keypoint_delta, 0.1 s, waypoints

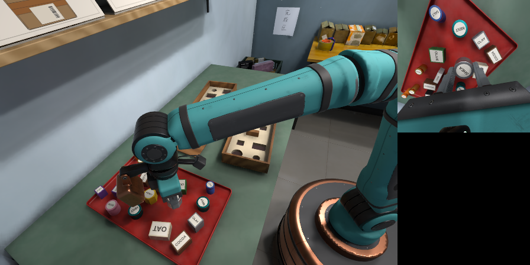R -107 486 289, 0 100 0, 31 0 -95, 42. Base. Camera 584, -5 66 75, 100 7 0

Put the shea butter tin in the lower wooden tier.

R509476532502500490496500508 B500500500
